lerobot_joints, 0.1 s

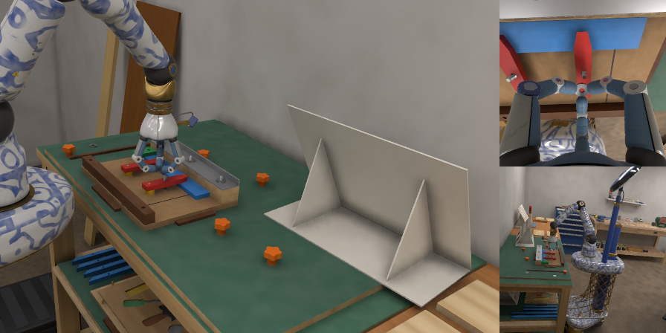R joints 59 30 62 124 142 -48 -30, 418 -48 81, -1 -2 -100, -54 -84 2, 18, tips 0 -18 133, 15 7 132, -14 6 132. Torso joints 530. Base. Camera -132 -1052 593, 59 71 -39, 79 -61 8
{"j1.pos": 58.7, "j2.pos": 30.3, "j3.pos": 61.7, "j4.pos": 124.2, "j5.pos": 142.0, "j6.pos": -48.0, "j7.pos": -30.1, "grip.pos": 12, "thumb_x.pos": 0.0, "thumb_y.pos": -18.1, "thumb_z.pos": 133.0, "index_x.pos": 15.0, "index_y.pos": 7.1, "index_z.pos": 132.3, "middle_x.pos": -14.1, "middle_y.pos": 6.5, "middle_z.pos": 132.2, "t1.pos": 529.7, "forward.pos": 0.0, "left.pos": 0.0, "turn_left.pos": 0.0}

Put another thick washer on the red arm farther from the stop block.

{"j1.pos": 58.5, "j2.pos": 31.4, "j3.pos": 61.2, "j4.pos": 123.4, "j5.pos": 141.6, "j6.pos": -47.8, "j7.pos": -30.5, "grip.pos": 2, "thumb_x.pos": 0.0, "thumb_y.pos": -13.7, "thumb_z.pos": 130.1, "index_x.pos": 8.8, "index_y.pos": 3.2, "index_z.pos": 128.3, "middle_x.pos": -9.1, "middle_y.pos": 3.5, "middle_z.pos": 129.2, "t1.pos": 529.6, "forward.pos": 0.0, "left.pos": 0.1, "turn_left.pos": 0.0}
